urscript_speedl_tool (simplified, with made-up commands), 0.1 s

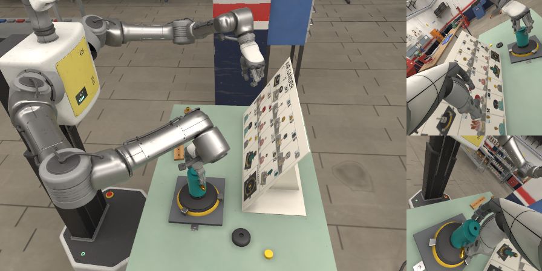R -56 762 683, 1 100 0, -38 0 92, 65, tips 12 10 134, 25 91 135, 7 91 135, -11 43 71. L 150 656 1044, 0 100 0, -42 0 91, 15, tips 16 -29 122, 18 -72 124, 7 -47 80, -11 -44 71. Base. Camera 910, -3 66 75, 100 4 0

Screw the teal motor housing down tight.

right: speedl(in_tool([0.000, -0.001, -0.004, -0.01, -0.01, -1.59]), a=5)
right: rq_move(94)
right: set_thumb([0.000, 0.000, 0.000])
right: set_index([0.000, 0.000, 0.000])
right: set_middle([0.000, 0.000, 0.000])
right: set_ring([0.000, 0.000, 0.000])
left: speedl(in_tool([0.000, 0.000, 0.000, 0.00, 0.00, 0.00]), a=5)
left: rq_move(220)
left: set_thumb([0.000, 0.000, 0.000])
left: set_index([0.000, 0.000, 0.000])
left: set_middle([0.000, 0.000, 0.000])
left: set_ring([0.000, 0.000, 0.000])
set_base([0.000, 0.000, 0.00])
